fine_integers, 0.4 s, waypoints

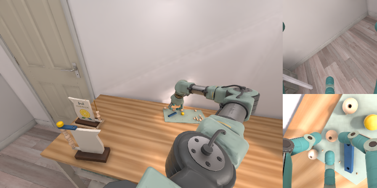R 220 -754 832, 15 -29 -95, -46 83 -32, 32, tips 0 -24 147, 21 12 147, -21 12 147. L 379 486 1234, 97 4 -25, 6 -100 4, 142, tips 0 82 147, 71 -41 147, -71 -41 147. Base. Head -56 33. Camera 72 -75 1374, 47 -70 -54, -83 -56 0
22039,-75378,83173,-7579,29305,-4892,3214,0,-2416,14657,2099,1189,14669,-2086,1172,14670,37877,48645,123380,-24802,-1083,-19218,14210,0,8200,14657,7109,-4105,14652,-7110,-4103,14653,0,0,0,-9778,5747

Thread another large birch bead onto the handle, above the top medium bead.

22197,-76059,80551,-7569,29307,-4885,3220,0,-2425,14656,2112,1186,14664,-2107,1163,14665,37872,48639,123383,-24797,-1083,-19225,14210,0,8201,14656,7110,-4105,14652,-7111,-4104,14652,1,-8,-1,-9776,5747
